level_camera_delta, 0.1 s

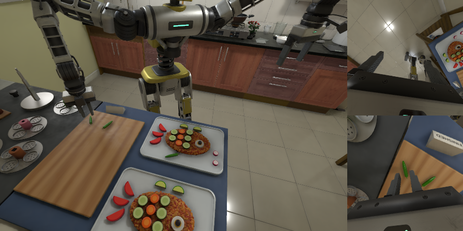R -373 495 525, 1 100 -1, 90 0 43, 25. L 470 235 593, 0 100 0, -90 0 -43, 110. Base. Camera 1357, 3 68 73, 100 -5 0

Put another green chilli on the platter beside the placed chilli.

R500503500500502500500 L500500500 B500500500
